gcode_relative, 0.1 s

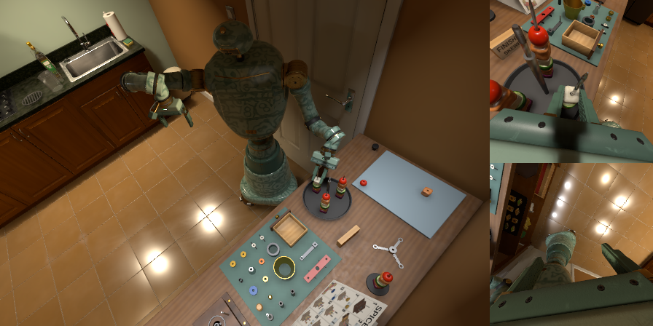R 365 -240 1280, 0 0 -100, 0 -100 0, 110. L 427 350 969, 64 -30 -71, -43 -90 0, 26. Base. Camera 1042 301 1980, -55 -24 -80, -16 97 -19

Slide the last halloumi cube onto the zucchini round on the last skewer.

T2 G91 G1 X0.3 Y0.0 Z-2.9 A-0.1 B0.0 C-0.1 S40.2
